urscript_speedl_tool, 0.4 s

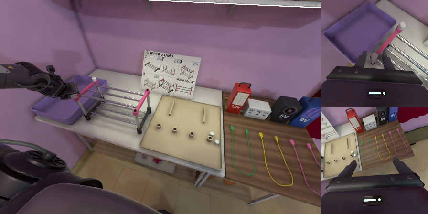R 469 319 87, 20 73 65, 89 15 -44, 110. L -468 441 535, -24 73 64, 94 0 35, 46. Base. Head 26 45. Camera 664, 0 71 70, 100 0 0

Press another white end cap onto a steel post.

speedl(in_tool([-0.001, 0.002, -0.002, 0.00, 0.00, 0.00]), a=5) # right
rq_move(0) # right
speedl(in_tool([-0.032, 0.082, -0.134, -0.14, 0.01, 0.14]), a=5) # left
rq_move(149) # left
set_base([0.000, 0.000, 0.000])
set_head([0.00, 0.00])
